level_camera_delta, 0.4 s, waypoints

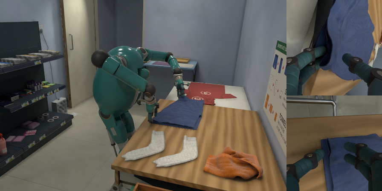R 72 581 1271, 13 88 45, 25 -47 85, 34, tips 0 -26 145, 12 25 146, -12 25 146. L 314 583 1664, 11 65 -76, 9 -76 -64, 27, tips 0 23 145, 12 -22 147, -12 -22 147. Base. Camera 1476, 1 33 94, 100 -3 0

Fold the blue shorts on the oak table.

R490480465497500500499t500500500i500500500m500500500 L502490543500502500499t500500500i500500500m500500500
